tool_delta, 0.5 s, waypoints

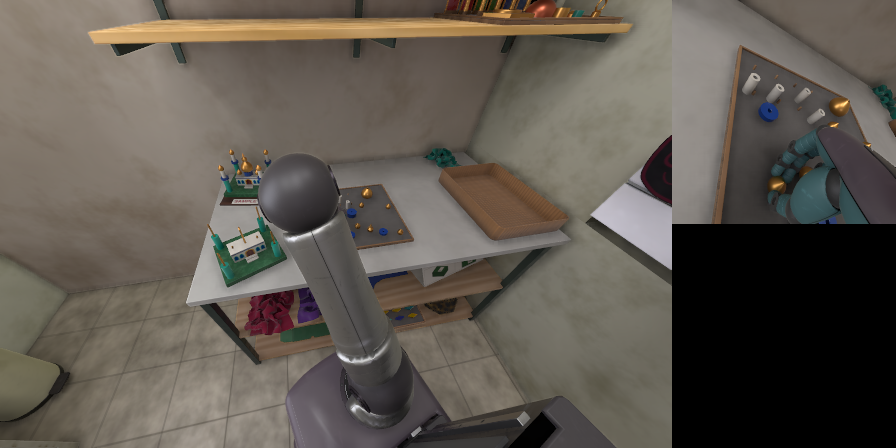R -20 618 598, 0 100 0, 29 0 96, 14, tips 15 31 125, 24 60 126, 7 60 126, -10 40 65, -21 39 58. Base. Camera 1466, 0 71 71, 100 0 0

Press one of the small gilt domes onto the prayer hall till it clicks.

R526482460500500499486t501510497i499496498m499494498r500500494l500500497 B500501500
